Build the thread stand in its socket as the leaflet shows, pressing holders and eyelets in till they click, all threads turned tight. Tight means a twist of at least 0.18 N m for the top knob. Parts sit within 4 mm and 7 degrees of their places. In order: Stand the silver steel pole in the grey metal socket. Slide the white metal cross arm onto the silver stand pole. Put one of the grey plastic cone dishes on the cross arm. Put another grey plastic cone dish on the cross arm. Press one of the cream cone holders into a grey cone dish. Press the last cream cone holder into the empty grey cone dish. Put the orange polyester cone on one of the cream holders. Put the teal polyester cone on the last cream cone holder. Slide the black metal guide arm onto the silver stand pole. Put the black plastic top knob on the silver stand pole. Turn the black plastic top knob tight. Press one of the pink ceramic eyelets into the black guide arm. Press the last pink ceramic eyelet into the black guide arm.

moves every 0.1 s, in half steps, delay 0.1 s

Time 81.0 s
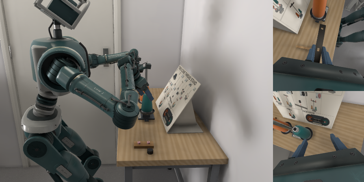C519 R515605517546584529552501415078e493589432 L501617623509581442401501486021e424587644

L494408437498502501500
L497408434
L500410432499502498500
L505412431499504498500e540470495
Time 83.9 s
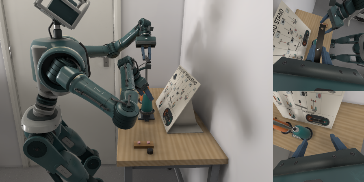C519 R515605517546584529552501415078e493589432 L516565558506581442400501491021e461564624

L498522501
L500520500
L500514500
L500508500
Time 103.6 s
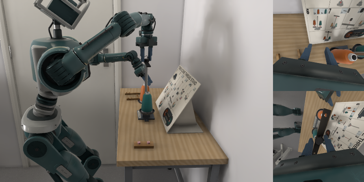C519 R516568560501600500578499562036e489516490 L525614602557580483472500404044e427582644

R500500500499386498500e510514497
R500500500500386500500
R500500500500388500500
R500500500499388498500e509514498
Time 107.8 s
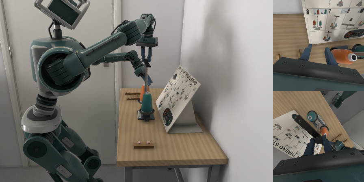C519 R516569560502600500414501552027e494523488 L525614602557580483472500404044e427582644

R498500501501614502500
R498500501501614502500e488482502
R498500501503614503500
R498500501503614503500e488482502
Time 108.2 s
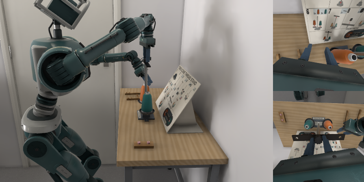C519 R516569560502600500480500598027e492520489 L525614602557580483472500404044e427582644

R498500501501614502500
R498500501501614502500
R498500501501614502500e487482503
R498500501501612502500
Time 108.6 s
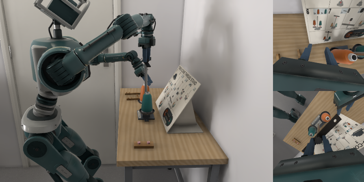C519 R516569560501600500559499581027e490517489 L525614602557580483472500404044e427582644

R497500500501612502500
R497500500501606502500e484482506
R500500500501568502500
R498500501500526500500
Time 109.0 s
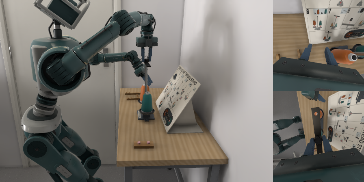C519 R516569560501600501599499514027e487513490 L525614602557581483472500404044e427582644

hold
hold
hold
hold
R499498498500490500510
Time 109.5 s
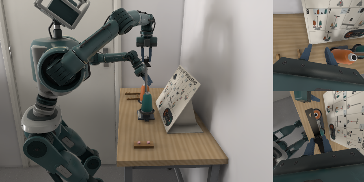C519 R516569560501600500600499503027e486512491 L525614602557580483472500404044e427582644

R499498498500472500509
R500496500500438500500
R502498499500406500500e513514497
R502500499499390498500
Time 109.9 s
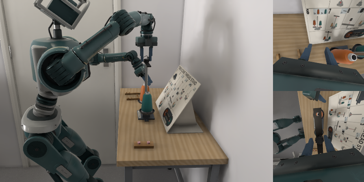C519 R516568560501600501594499534036e487514490 L525614602557580483472500404044e427582644

R502500499499388498500
R500500500499388498500e513518497
R502500499499386498500
R500500500499386498500e510514499
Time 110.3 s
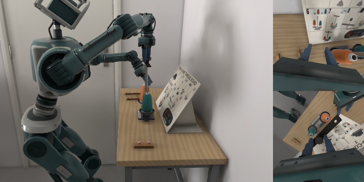C519 R516568560501600501540499592036e490517489 L525614602557581483472500404044e427582644

R500500500497388500500
R500500500500388500500
R500502500500386500500e512516498
R502500499499386498500
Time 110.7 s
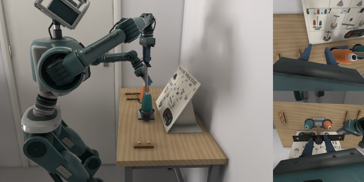C519 R516568560501600501460500592036e493521489 L525614603557580483472500404044e427582644

R500500500499388498500
R500500500499388498500e506512500
R502500499499386498500
R500498500499386498500
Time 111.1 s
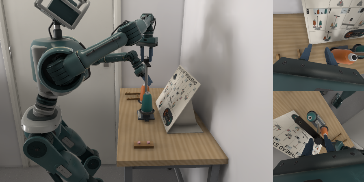C519 R516569560501600500406501534036e495524488 L525614602557581483472500404044e427582644

R500500500500388500500e507512499
R500502500499388498500
R500500500499386498500
R500500500499386498500e504510502
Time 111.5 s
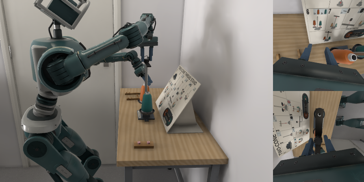C519 R516568560501600500411501454036e496527488 L525614602557580483472500404044e427582644

R500500500499386498500
R500500500499388498500
R500500500500388500500e504510502
R500500500500386500500
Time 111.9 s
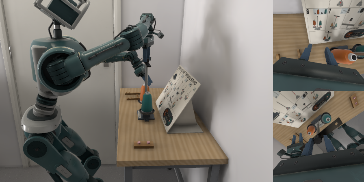C519 R516568560501600500473501404036e497530489 L525614602557580483472500404044e427582644

R502500499499394498500
R500502500499432498500
R500500500500474500500
hold
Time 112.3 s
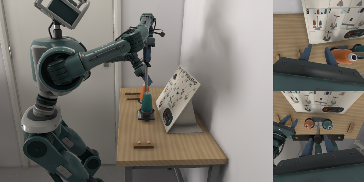C519 R516569560501600500533500406036e498532489 L525614602557580483472500404044e427582644

R500500500
hold
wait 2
R500502500
hold
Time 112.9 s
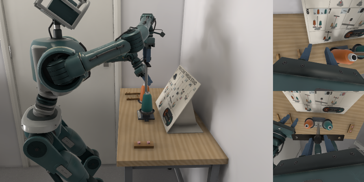C519 R516568560501600500533500406036e498532489 L525614602557580483472500404044e427582644

hold
hold
R500500500500512500464e497492500
R500502500500528500500
R500502500500562500500
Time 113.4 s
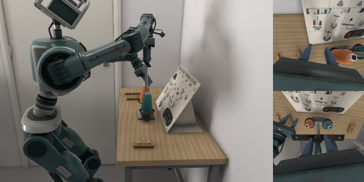C519 R516569560501600500530500405032e498531489 L525614602557580483472500404044e427582644

R500502500500594500500
R500502500501610502500e497488500
R500502500501614502500
R500502500501614502500
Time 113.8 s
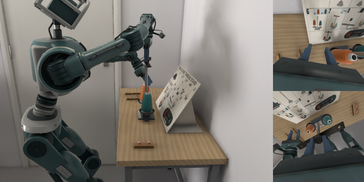C519 R516569560501600500472501404026e497530489 L525614602557580483472500404044e427582644

R500502500500614500500e494488500
R500502500501614502500
R500502500501614502500e494486500
R500502500501614502500
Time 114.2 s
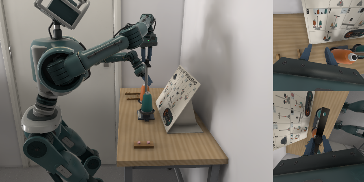C519 R516569560501600501410501456026e496528488 L525614602557580483472500404044e427582644

R498502501501614502500e493484501
R498502501501612502500
R498502501501612502500
R500502500501614502500e493486501
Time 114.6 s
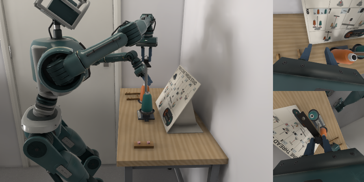C519 R516569560502600500407501535026e495524488 L525614602557580483472500404044e427582644

R497502500501614502500
R497502500501614502500e492484499
R498502501501614502500
R498502501501614502500e490484503
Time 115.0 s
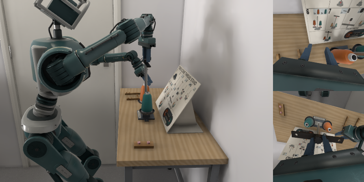C519 R516569560502600500463500593026e493521488 L525614602557580483472500404044e427582644

R497502503501614502500
R497502503501614502500e487482503
R497502503501612502500
R498502501501612502500e487482503
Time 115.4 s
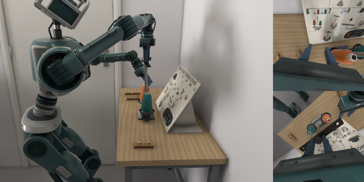C519 R516569560502600500543499590026e491518489 L525614602557580483472500404044e427582644

R498502501501614502500
R497502503501614502500e484482506
R497502503501606502500
R498502501501568502500
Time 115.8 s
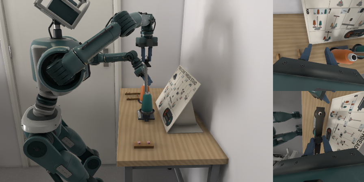C519 R516569560501600500595499530026e488514490 L525614602557580483472500404044e427582644

hold
hold
hold
R498500501501488502510
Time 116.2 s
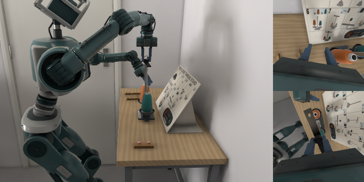C519 R516569560501600500600499500026e487513490 L525614602557580483472500404044e427582644

R498498501500470500500
R500498500500438500500e507508496
R502498499500410500500
R502500499500394500500e513514494
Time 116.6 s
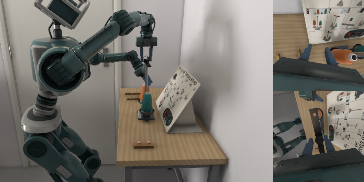C519 R516569560501600500597499522036e488514490 L525614602557580483472500404044e427582644

R502500499500390500500
R500500500499390498500
R500500500499392498500e510516497
R500500500499392498500
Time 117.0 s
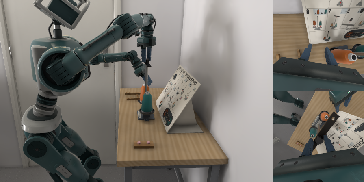C519 R516569560501600500553499585036e491518489 L525614602557580483472500404044e427582644

R500498500500390500500
R500500500500390500500e509514498
R502500499499392498500
R500500500499392498500
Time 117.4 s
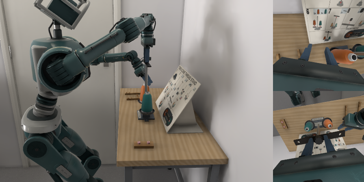C519 R516569560501600501477500597036e493521488 L525614602557581483472500404044e427582644

R500500500499390498500e510514499
R502500499499390498500
R500500500500392500500
R500502500500392500500e506512500
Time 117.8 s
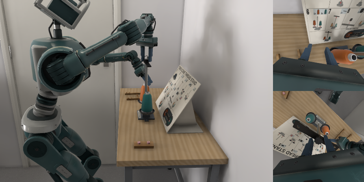C519 R516568560501600500415501552036e495524488 L525614602557580483472500404044e427582644

R500502500499390498500
R500500500499390498500
R498500501499390498500e504510502
R500500500499392498500
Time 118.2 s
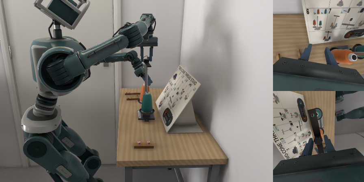C519 R516569560501600500403501476036e496527488 L525614602557580483472500404044e427582644

R500500500499392498500
R500500500500390500500e504510502
R500500500499390498500
R500500500499390498500
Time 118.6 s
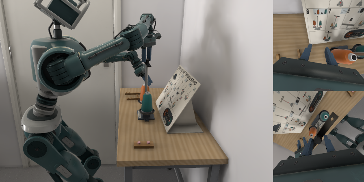C519 R516569560501600500449501414036e497529489 L525614602557580483472500404044e427582644

R500500500499390498500e503510500
R502500499500392500500
R502500499500392500500
R500502500499390498500e503506500
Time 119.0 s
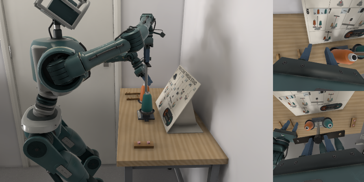C519 R516569560501600500525500403036e498531489 L525614602557580483472500404044e427582644

R500500500499398498500
R500498500500434500500
R500500500
R500500500500496500500
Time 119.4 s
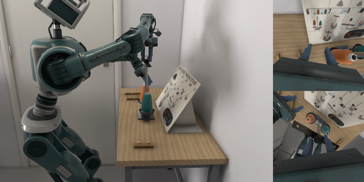C519 R516569560501600500580499440036e498533489 L525614602557580483472500404044e427582644

hold
R500500500500502500464
R500502500500512500500
R500504500500528500500
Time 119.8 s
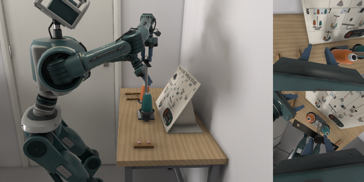C519 R516569560501600500580499440029e498533489 L525614602557580483472500404044e427582644

R500504500500562500500e497494497
R500504500501594502500
R500504500501612502500
R500504500501616502500e497490497
